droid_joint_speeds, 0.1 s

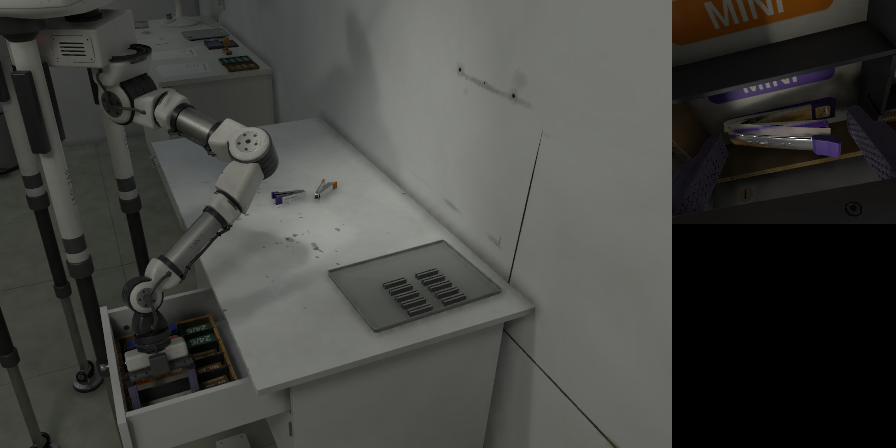R joints 21 83 120 101 131 56 99, 438 -503 34, 21 -34 -92, 87 49 1, 96. Torso joints 602. Base. Camera 843 -1331 942, -8 86 -50, 100 9 0

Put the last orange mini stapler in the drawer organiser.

[-0.11, 0.38, -0.26, 0.34, -0.38, 0.19, 0.07, 0.13, -0.001, 0.000, 0.000, 0.00]
